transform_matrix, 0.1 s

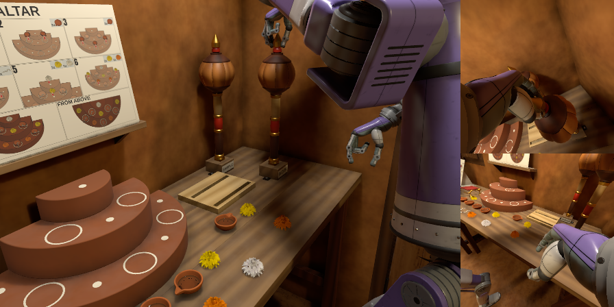R 286 -95 166, -30 29 -91, 69 72 0, 28, tips 15 17 124, 15 77 126, 6 43 75, -10 40 66. L 617 14 482, 0 0 -100, -78 -62 0, 20, tips 16 -30 124, 24 -65 125, 6 -66 125, -10 -40 61. Base. Camera -428 598 562, 87 -34 -37, -37 -93 -2
right matrix: -0.655 0.692 -0.303 0.286 0.627 0.722 0.293 -0.095 0.422 0.001 -0.907 0.166; gripper: 0.028; thumb: 0.015 0.017 0.124; index: 0.015 0.077 0.126; middle: 0.006 0.043 0.075; ring: -0.010 0.040 0.066
left matrix: 0.622 -0.783 -0.001 0.617 -0.783 -0.622 -0.003 0.014 0.002 0.002 -1.000 0.482; gripper: 0.020; thumb: 0.016 -0.030 0.124; index: 0.024 -0.065 0.125; middle: 0.006 -0.066 0.125; ring: -0.010 -0.040 0.061
base: 0.000 0.000 0.000

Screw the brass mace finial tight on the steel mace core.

right matrix: -0.655 0.692 -0.304 0.286 0.628 0.722 0.292 -0.094 0.421 0.000 -0.907 0.166; ring: -0.010 0.040 0.067
left matrix: 0.216 -0.976 -0.002 0.616 -0.976 -0.216 -0.002 0.016 0.001 0.002 -1.000 0.483; gripper: 0.006; thumb: 0.019 -0.063 0.109; index: 0.021 -0.047 0.119; middle: 0.006 -0.048 0.117; ring: -0.010 -0.041 0.058
